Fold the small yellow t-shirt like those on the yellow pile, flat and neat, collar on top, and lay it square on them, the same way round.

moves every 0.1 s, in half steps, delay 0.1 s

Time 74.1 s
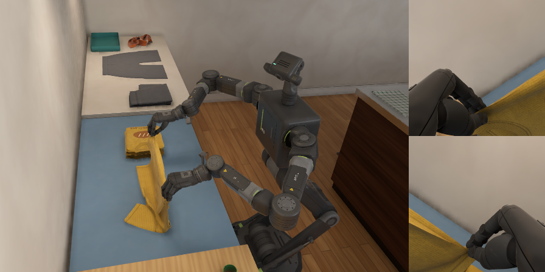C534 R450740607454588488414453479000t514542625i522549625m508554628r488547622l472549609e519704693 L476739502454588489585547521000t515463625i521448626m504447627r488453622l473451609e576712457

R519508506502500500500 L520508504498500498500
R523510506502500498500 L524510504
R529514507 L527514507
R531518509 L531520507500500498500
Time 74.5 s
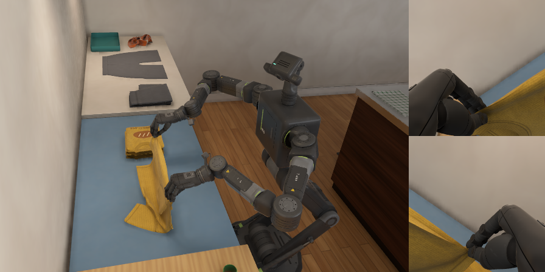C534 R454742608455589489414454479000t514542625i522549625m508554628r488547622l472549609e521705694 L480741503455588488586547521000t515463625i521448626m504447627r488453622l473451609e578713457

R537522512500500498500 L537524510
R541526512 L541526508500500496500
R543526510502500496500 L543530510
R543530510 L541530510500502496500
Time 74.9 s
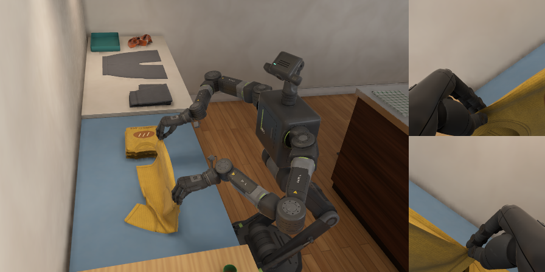C534 R461747610456589490413455479000t514542625i522549625m508554628r488547622l472549609e524707697 L487747505457589489587545521000t515463625i521448626m504447627r488453622l473451609e582715456

R541530510502500496500 L541532510500500496500
R539532510500500496500 L539530508502500496500
R539532510501500494500e511504509 L539532510502500496500
R539534510503500494500e511504511 L537534508501500494500
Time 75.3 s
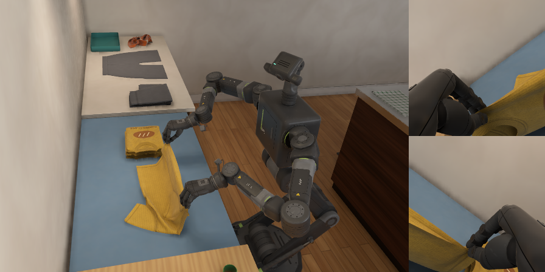C534 R469754612459591490412457478000t514542625i522549625m508554628r488547622l472549609e526710699 L495754507459591490588542521000t515463625i521448626m504447627r488453622l473451609e587717455

R537534510503500494500e511508509 L537536510501500494500
R535536510503500494500e509508507 L535536508501500494500
R533536509501500494500 L535536510503500494500
R535536510501500494500 L535536508503500492500
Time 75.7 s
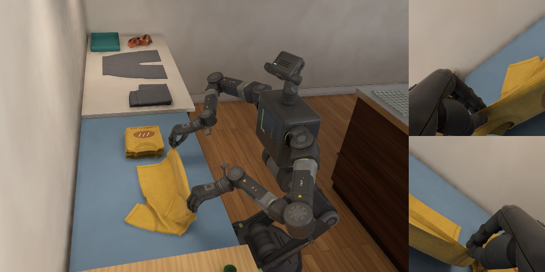C534 R477762614463592491410462478000t514542625i522549625m508554628r488547622l472549609e528711701 L503762509463592491590538522000t515463625i521448626m504447627r488453622l473451609e590719455

R535536508503500492500 L535536508501500492500
R535538510503500492500 L535536508501500492500e510504499
R535536510503500492500 L535536510501500494500e510504497
R537536510 L535536510503500494500
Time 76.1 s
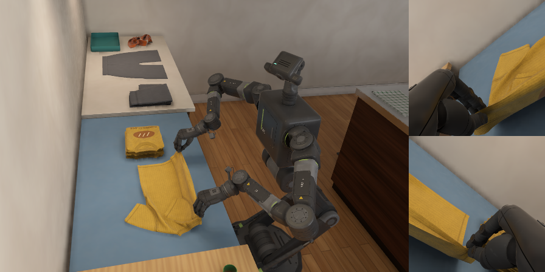C534 R484769615467594492409466478000t514542625i522549625m508554628r488547622l472549609e530714702 L509769510467594491591534522000t515463625i521448626m504447627r488453622l473451609e592720455

R535534508501498494500 L537536510503500494500
R535536510503500492500 L535534508501500492500
R535536510503500492500 L535536508501500492500
R535536510503500492500 L535536508501500492500
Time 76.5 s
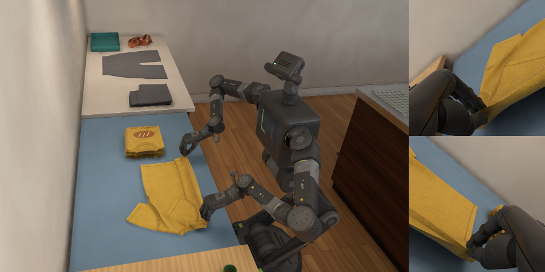C534 R491776617471595493407470477000t514542625i522550625m508554628r488547622l472549609e532716703 L516776512471595493593530522000t515463625i521448626m504447627r488453622l473451609e594722455

R531532509 L533532507503500494500
R529530507501500494500 L529528507503500494500
R523524506501500494500 L523524506501500494500
R519520506 L519520506
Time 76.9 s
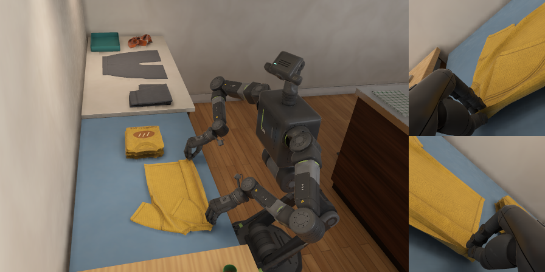C534 R497783619475597494406474477000t514542625i522550625m508554628r488547622l472549609e534719703 L523782514475597494594526523000t515463625i521448626m504447627r488453622l473451609e597724455

R514514505502500496500 L516514504500500496500
R512510503 L512510503
R506506501 L506506501
hold
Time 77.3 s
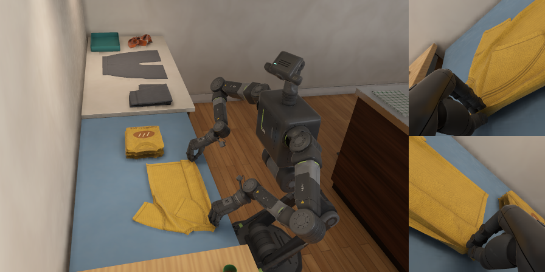C534 R499785619476597495406476476000t514542625i522550625m508554628r488547622l472549609e534719703 L525785514477597494594524523000t515463625i521448626m504447627r488453622l473451609e597725455

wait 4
L498500498
hold
hold
hold
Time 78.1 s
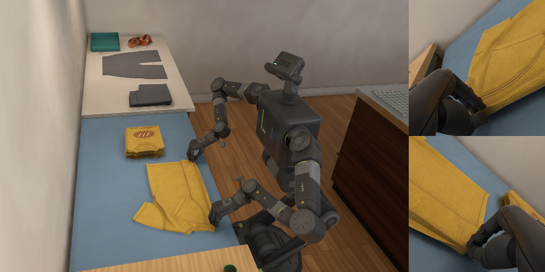C534 R499785619476597495406476476000t514542625i522550625m508554628r488547622l472549609e534720703 L525785514477597494594524523000t515463625i521448626m504447627r488453622l473451609e597725455

Rt505535481i497481490m497486492r500503500l499502500 Lt504464482i498521490m500511494r500497500l499497500
R500498500t503514493i498497498m497498497r499511501l498508501 Lt501484493i499505497m500498497r499489501l497489501
Rt501487500i500517500m497514498r499521501l499519501 Lt500509499i500485499m500485499r499479501l498479501
Rt502477501i500522500m499519498r500522500l500521500 Lt500518500i500480500m501482499r500478500l500479500
Rt502474501i499521499m499518499r501515499 Lt500522501i500481499m500482500r501485499l502488499
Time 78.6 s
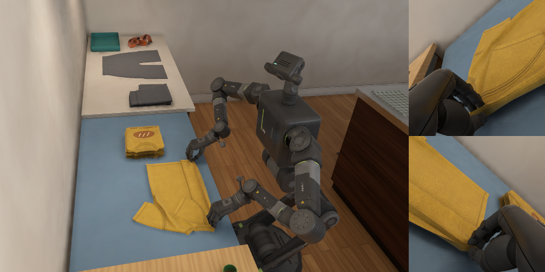C534 R499785619476597495406476476026t515527625i521568626m504569625r487569623l471569610e534720703 L525785514477597494594524523026t515473624i521432626m504432625r487431622l471430610e597725455

Rt500486500m499509500r501508499l501508499 Lt500513500m500491500r501492499l501492499
Rt500497500i500503500m500502500l501505499 Lt500503500i500497500m500497500l501495500
Rt500501500 Lr500498500
Rl501502500 Li500501500
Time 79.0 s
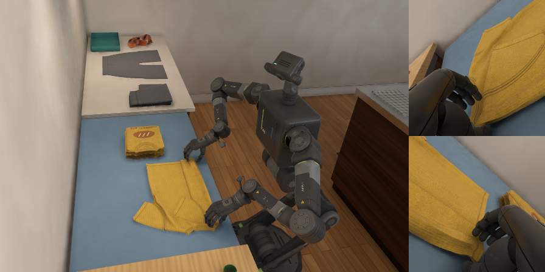C534 R499785619476597495406476476040t515519625i521574625m504574625r488574622l472575609e534719703 L525785514477597494594524523039t515481624i521426626m504426625r488426622l472424610e597725455

hold
R500498500 L500498502
R500496500 L500496500
L500496500
R500496500 L500496500
L500496500
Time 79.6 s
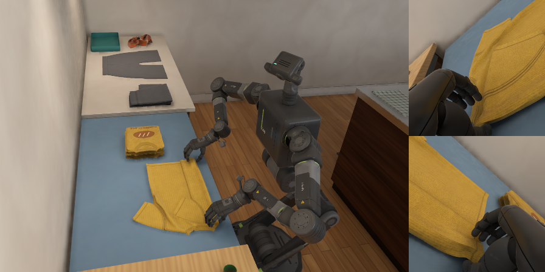C534 R499785619476597495406476476040t515520625i521574626m504574625r488574622l473576609e534719703 L525785514477597494594524523039t515480625i521427625m504426625r488426622l472424610e597725455

R500496500
R500496500 L498496500
R500494500 L500494500
R498488500500500498500 L500488500
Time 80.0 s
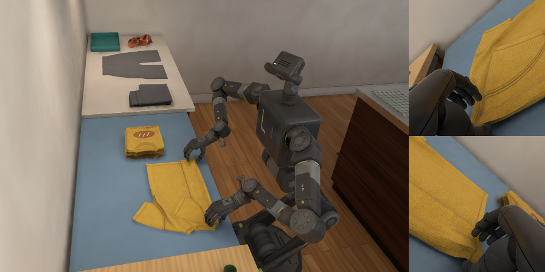C534 R499784619476597495406476476040t515520625i521574626m504574625r488574622l473576609e534719704 L525784514477597494594524523039t515480625i521427625m504426625r488426622l472424610e597725455

R498478500500500496500 L498480500500500496500
R498462502501500494500e497474506 L496466502503500494500
R498448502501500492500e497466508 L493450505503500492500
R498446504503500490500 L493442507503500490500
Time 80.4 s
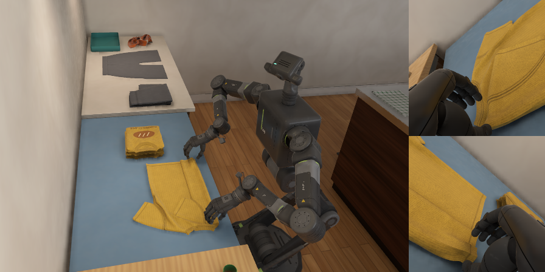C534 R499777620480598495405479476040t515520625i521574626m504574625r488574622l473576609e534715705 L524778515480598495595521523039t515480625i521427625m504426625r488426622l472424610e596722454

R498454504503498488500 L489444509503502488500e472472497
R495464506503494488500 L482452514503504488500
R493470505503488488500 L476456520501508488500
R491474505503482488500 L467458525501514488500
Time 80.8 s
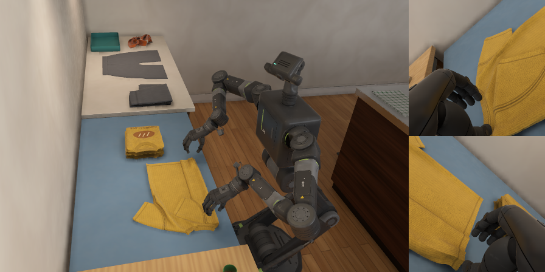C534 R499770621488599497405487472040t515520625i521574626m504574625r488574622l473576609e535709707 L522768517488599497597513521039t515480625i521427625m504426625r488426622l472424610e590718454

R489476507505478488500 L459460530503518488500
R489480507505472488500 L452466533503522488500
R489486507505468488500 L446470539501524488500
R489490505503470490500 L450476537501522488500
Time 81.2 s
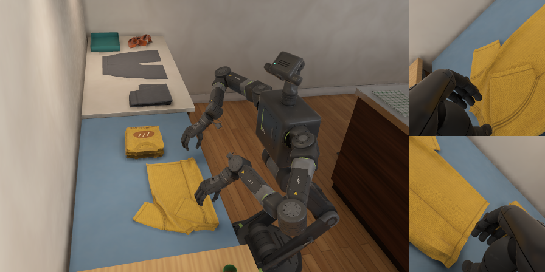C534 R497766622496600499411496455040t515520625i521574626m504574625r488574622l473576609e539704710 L513761524496600499600504507039t515480625i521427625m504426625r488426622l472424610e579716457

R492494503503476492500 L459484532501518492500
R496496502502484496500 L474492519500512496500
L489496507500506498500
hold
